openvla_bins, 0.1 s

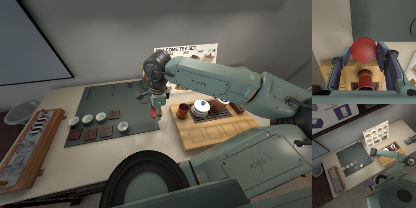R 4 38 506, 0 64 77, -20 -76 62, 58. Base. Head -11 50. Camera 530, 0 -64 -77

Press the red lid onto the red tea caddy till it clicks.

145 121 125 128 128 128 101 128 128 128 128 128
